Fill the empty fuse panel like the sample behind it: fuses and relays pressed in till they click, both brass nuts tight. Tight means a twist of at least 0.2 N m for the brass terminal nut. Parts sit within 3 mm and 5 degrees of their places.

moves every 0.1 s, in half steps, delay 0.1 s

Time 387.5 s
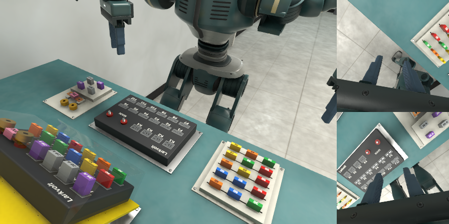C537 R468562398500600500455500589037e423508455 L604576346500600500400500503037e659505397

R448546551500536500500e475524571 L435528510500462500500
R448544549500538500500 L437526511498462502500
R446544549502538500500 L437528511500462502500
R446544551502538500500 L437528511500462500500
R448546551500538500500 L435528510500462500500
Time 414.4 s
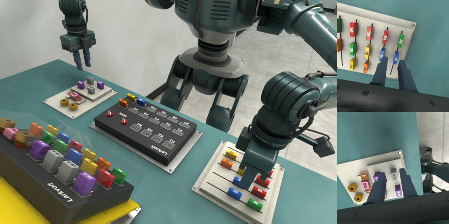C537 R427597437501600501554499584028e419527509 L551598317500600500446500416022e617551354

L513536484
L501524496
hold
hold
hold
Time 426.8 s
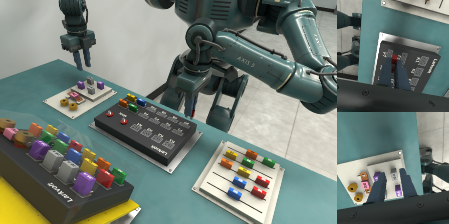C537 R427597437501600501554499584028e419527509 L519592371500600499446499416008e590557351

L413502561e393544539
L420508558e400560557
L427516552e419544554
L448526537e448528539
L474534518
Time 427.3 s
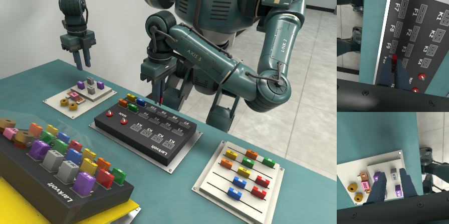C537 R427597437501600501554499584028e419527509 L497594387500600499446499416008e564566361

L493530505
hold
hold
hold
L500508500
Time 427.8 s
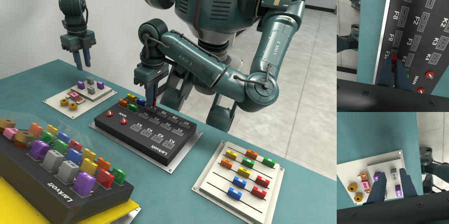C537 R427597437501600501554499584028e419527509 L494599389499600499446499416008e561569364

L498516500
L498522500
L500524500
L500530500
L500532498
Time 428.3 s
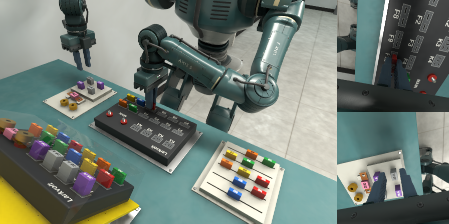C537 R427597437501600501554499584028e419527510 L493603389499600499446498416008e562570364

L500530498
L500522498
L500510498
L500500498
L500498498
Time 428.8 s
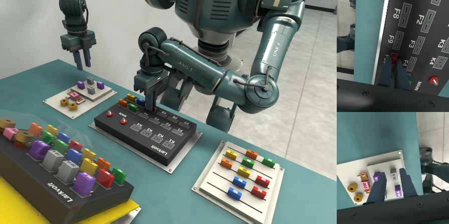C537 R427598437501600501554499584028e419527510 L493605389499600499446499416008e563571365

hold
hold
hold
L500498500500500500514
hold
hold
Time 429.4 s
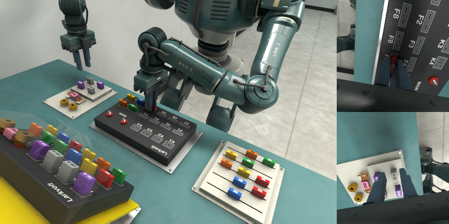C537 R427597437501600501554499584028e419527510 L493604389499600499446499416017e563571365

hold
L502496498
L507474495
L519454485
L547462466e540478469
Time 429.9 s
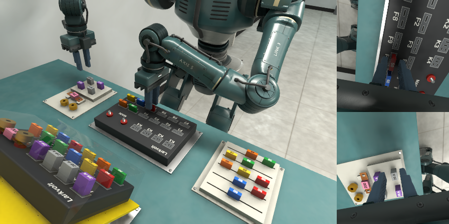C537 R427597437501600501554499584028e419527510 L494600389499600499446499416022e563570364

L575484447e580468452
L587496437e602472456
L589500435e603482472
L587500437e603484483
L587500437
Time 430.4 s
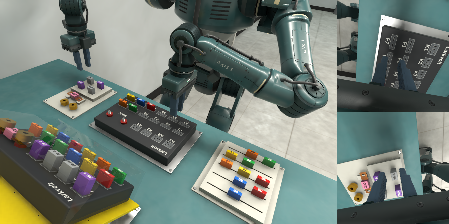C537 R427598437501600501554499584028e419527510 L515597373499600499446499416022e584564355

L589500437
L589500437
L587500437
L587500437
L587498437
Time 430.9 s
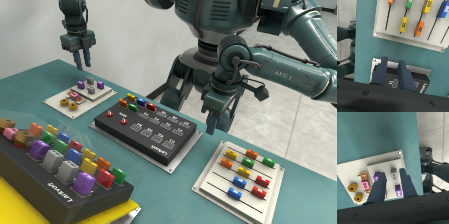C537 R427597437501600501554499584028e419527510 L539597356499600500446499416022e612558355

L585500437
L578514443
L566526451
L540534471
L514534488e509496506
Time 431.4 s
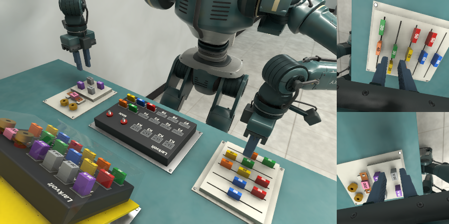C537 R427597437501600501554499584028e419527510 L560601341499600500446500416022e633549362

L503522496
hold
hold
L500500502
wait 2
L500514500
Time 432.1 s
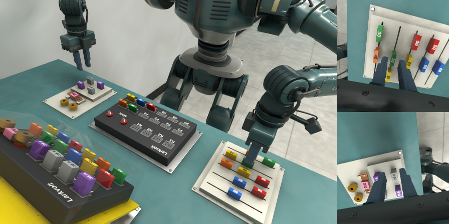C537 R427598437501600501554499584028e419527509 L561605340499600500446499416022e634549363

L500526500
L498530500
L500524500
L500514500
hold
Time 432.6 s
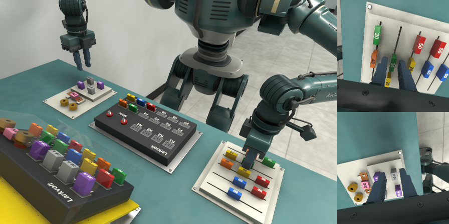C537 R427597437501600501554499584028e419527509 L561610340499600500446500416022e634551364

hold
L500498500500500500478
hold
hold
hold
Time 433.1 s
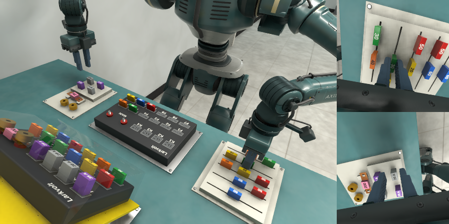C537 R427597437501600501554499584028e419527509 L561611340499600500446500416009e634551364

hold
hold
L500496500
L500472500
L498444502
L488424508
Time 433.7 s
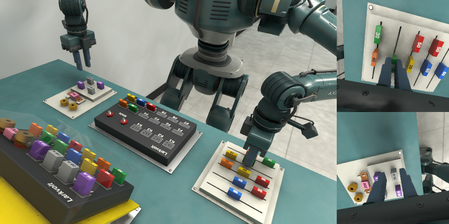C537 R427597437501600501554499584028e419527509 L561606340499600500446499416008e634550363

L470418517
L443444532
L421478544
L409498552
L407500552e406530472
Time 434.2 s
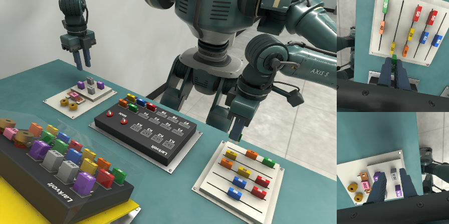C537 R427598437501600501554499584028e419527509 L546592348499600500446500416008e624551358

L407502552e403520476
L405500551e402504478
L407500552e401500484
L407500552
L409502552
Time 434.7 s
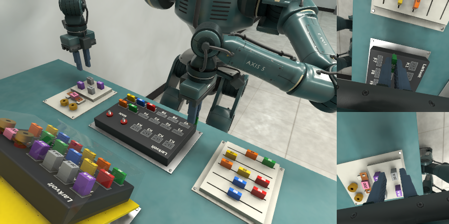C537 R427598437501600501554499584028e419527509 L521592363500600499446499416008e597556351

L407502552
L407500552
L409502550
L416512545
L430522538e432500526
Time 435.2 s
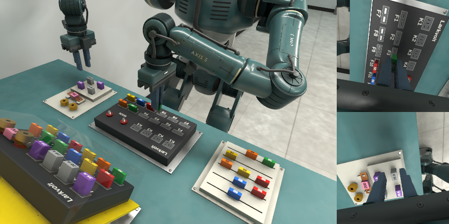C537 R427597437501600501554499584028e419527509 L496593377500600499446499416008e569558355

L457530522
L482532509
L498522502
hold
hold
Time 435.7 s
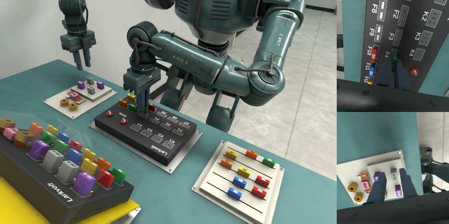C537 R427597437501600501554499584028e419527509 L488599381499600499446499416008e560560359

hold
L500506500
L500514500
L500522500
L500524498
L502526498
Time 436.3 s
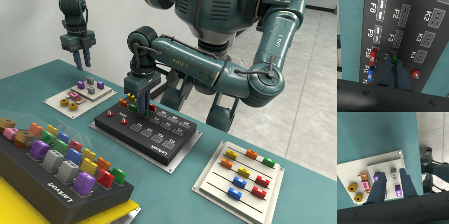C537 R427597437501600501554499584028e419527510 L488602381499600499446499416008e560561359

L500532498
L500530498
hold
L502510500
L502500500
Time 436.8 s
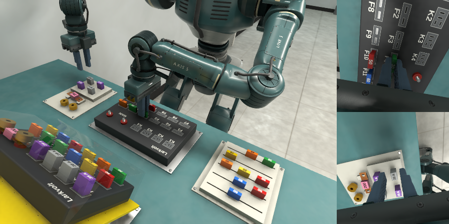C537 R427597438501600501554499584028e419527510 L488605381499600499445499416008e561563360

L502498500
hold
hold
hold
L500498500500500498514
hold
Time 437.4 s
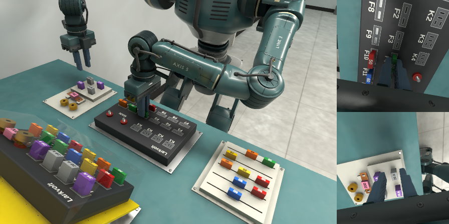C537 R427597437501600501554499584028e419527510 L488605381499600499446499416008e561563360

hold
hold
R502502498 L502494498
R516504489 L509474496
R530506479 L521454488
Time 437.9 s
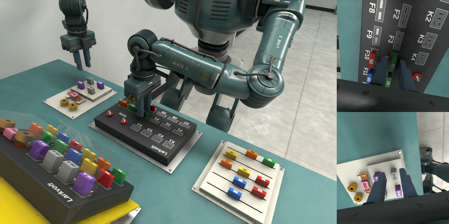C537 R427598437501600501554499584028e419527509 L488603381500600499445499416022e561562360

R526514482 L550464471e548482472
R512522492500498500500 L581484456
R505516497 L595496449
L595500449
L595500449
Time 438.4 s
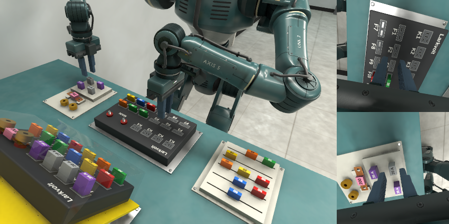C537 R432601434500600501553499585028e418527504 L507597371499600499446499416022e576559354

L597500449
L597500449e608478498
L597500449e607472504
L595500449e603472513
L593502450e598472520
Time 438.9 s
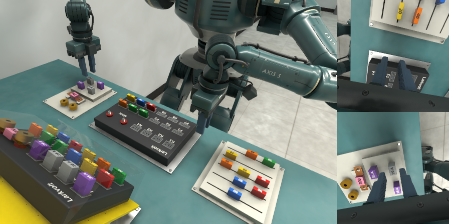C537 R432601434501600501553499585028e418527504 L533597356499600500446499416022e606555352

L584512455e587474524
L570524462
L543534476
L518534489
L503522496
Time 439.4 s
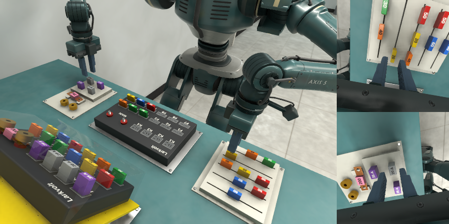C537 R432601434501600501553499585028e418527504 L551603347499600500446500416022e626550358

L500508500
hold
hold
L500514500
L498526500
L498528500
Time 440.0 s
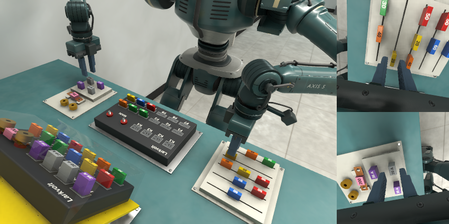C537 R432601434501600501553499585028e418527504 L551606347500600500446500416022e627551359

L500524500
hold
L500504500
hold
L500500500500500500478
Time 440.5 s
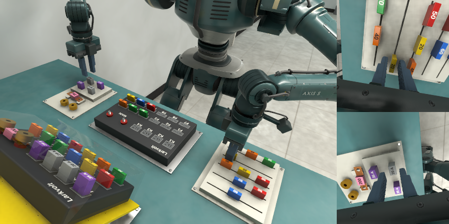C537 R432601434501600501553499585028e418527504 L551611346500600500446500416022e626553360

hold
hold
hold
hold
hold
L500484500
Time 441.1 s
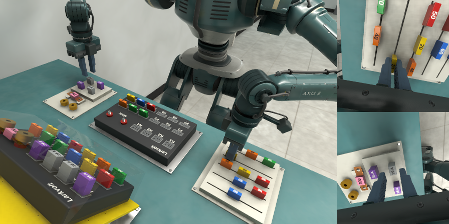C537 R432601434501600501553499585028e418527504 L551611346500600500446500416008e626553360

L500456500
L493432505
L481418515
L460430531
L434462551e432508471
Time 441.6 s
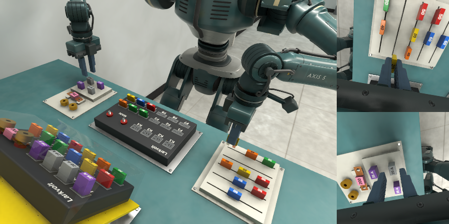C537 R432601434500600501553499585028e418527504 L548595349499600500446499416008e625550357

L419490562
L415500565
L413500565
L415500565
L415502563
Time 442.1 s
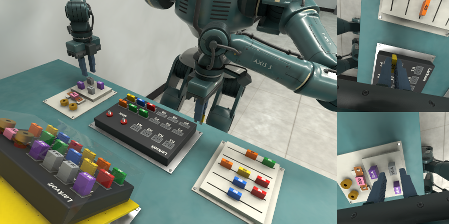C537 R432601434500600501553499585028e418527504 L526592366500600500446500416008e601555351

L415502563
L418506560
L427516555e416528527
L448526541e441536532
L474534520
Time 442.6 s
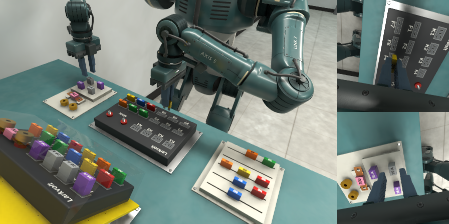C537 R432601434500600501553499585028e418527504 L504595382500600499446500416008e574561355

L493530505
hold
L500502500
hold
hold
R500520500 L500508502
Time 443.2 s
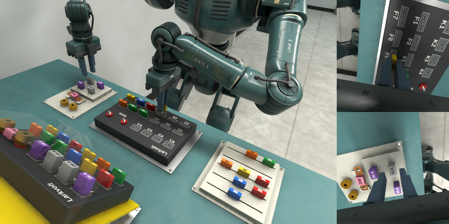C537 R432601434501600501553499585028e418527504 L502599384500600499446499416008e571565358

R500540500 L498516502
R500544500498502500500e496502487 L498520500
R500536498498502500472e498500491 L500522500
R498520498 L500526500498500502500
R498508498 L500534500
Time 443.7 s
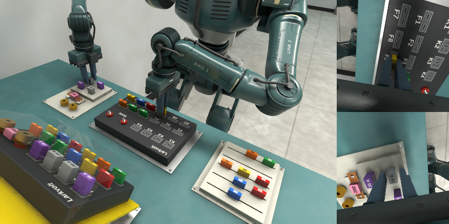C537 R432610434501600500554499584023e417528502 L502603384500600499446499416008e572566358

L500528500
hold
L500508500
R500500500 L500500500
L500498500
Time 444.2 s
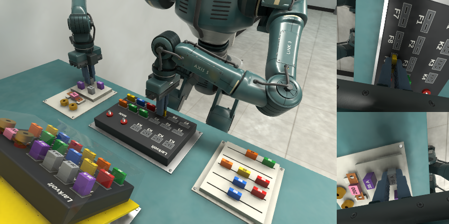C537 R432610434501600500554499584015e417529501 L502605384499600499445498416008e572567359

L500496500
hold
hold
L500496500500500500514
hold
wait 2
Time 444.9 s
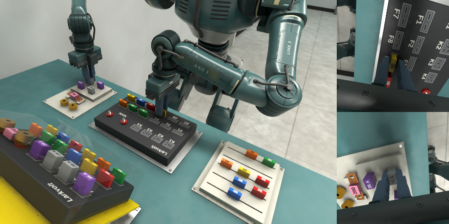C537 R432610434501600500554499584015e417529502 L502604384499600499446498416022e572567359

R500484500 L502488498
R500454500 L505464493
R508430491 L521458473
R523418476 L544474447
R544434451 L560490428
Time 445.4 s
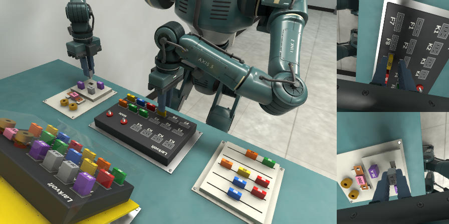C537 R433599433501600500554500584015e417527504 L505597380499600499446498416022e574565357

R562468430 L565498423e585480479
R572492418e488484388 L565500423e584476485
R575500416e495486383 L566500421
R577500417e506490383 L565500423
R577502417e515496387 L565500423
